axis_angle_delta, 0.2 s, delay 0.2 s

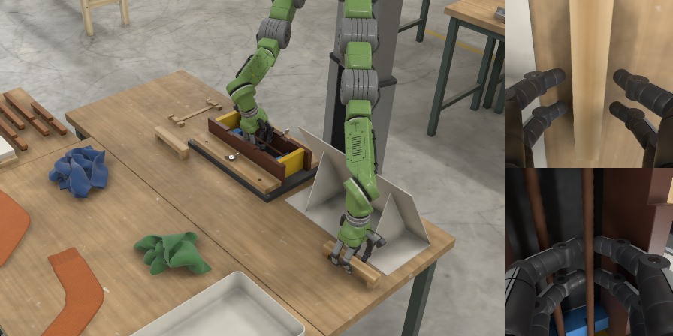R 327 88 55, -35 -9 -93, -90 -25 36, 4, tips 19 -10 146, 18 10 146, -18 10 147, -18 -10 146. L 349 689 38, 0 0 -100, 95 30 0, 44, tips 19 30 146, 18 -30 146, -18 -30 146, -18 30 146. Base. Camera 1127 1676 1273, -35 -72 -60, -90 43 1

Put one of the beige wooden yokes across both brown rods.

right position: 0.0 0.0 -0.1; gripper: 0.0; thumb: 0.0 0.1 0.0; index: 0.0 -0.2 -0.1; middle: 0.0 -0.2 -0.1; ring: 0.0 0.2 -0.1
left position: 0.0 -0.1 0.0; rotation: 0.94 -0.17 -0.29 0.1; gripper: 3.0; thumb: 0.0 -0.7 0.0; index: 0.0 0.7 0.0; middle: 0.0 0.7 0.0; ring: 0.0 -0.7 0.0
base: 0.0 0.0 0.0
